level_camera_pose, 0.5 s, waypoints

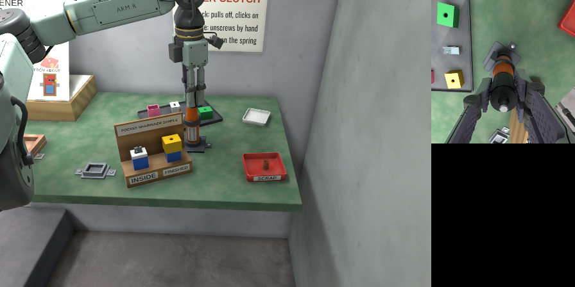R -56 378 742, 0 100 0, 50 0 -87, 29. Base. Camera 1290, 1 58 82, 100 -1 0
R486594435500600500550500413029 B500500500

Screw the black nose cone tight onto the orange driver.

R486595435500600500546500411044
